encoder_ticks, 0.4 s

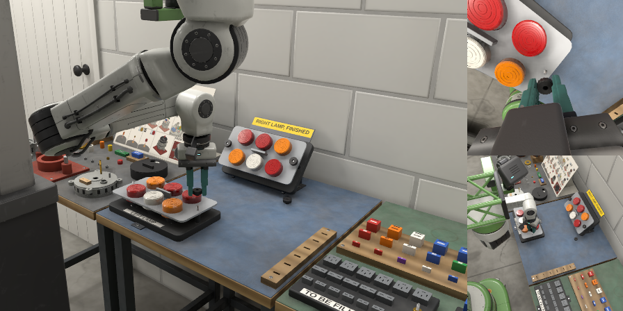R joints -117 62 105 122 -59 -94 -53, 536 229 114, 0 0 -100, 72 -70 0, 24. Torso joints 519. Base. Camera -261 -526 613, 73 58 -35, 63 -78 2
713,2754,3238,3437,1376,983,1444,24,519,0,0,2048

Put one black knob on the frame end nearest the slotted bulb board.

704,2734,3275,3410,1411,1013,1459,1,519,0,0,2048
